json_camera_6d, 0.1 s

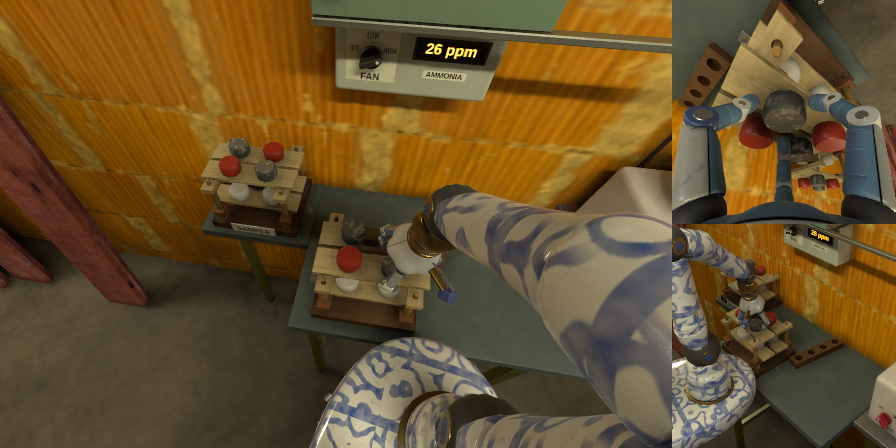R 120 79 621, -11 36 93, -99 -6 -9, 64, tips 0 -40 146, 34 20 146, -35 20 147. Base. Head 18 55. Camera 1556, 0 -57 -82
{"arm": {"position": [0.120, 0.079, 0.621], "rotation": [-0.021, 0.930, -0.368, -0.994, -0.060, -0.094], "gripper": 0.064, "thumb": [0.000, -0.040, 0.146], "index": [0.034, 0.020, 0.146], "middle": [-0.035, 0.020, 0.147]}, "base": [0.000, 0.000, 0.000], "head": [0.308, 0.960]}

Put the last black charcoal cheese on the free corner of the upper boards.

{"arm": {"position": [0.130, 0.063, 0.604], "rotation": [-0.020, 0.923, -0.384, -0.994, -0.059, -0.089], "gripper": 0.080, "thumb": [0.000, -0.048, 0.146], "index": [0.042, 0.024, 0.146], "middle": [-0.042, 0.024, 0.147]}, "base": [0.000, 0.000, 0.000], "head": [0.308, 0.959]}
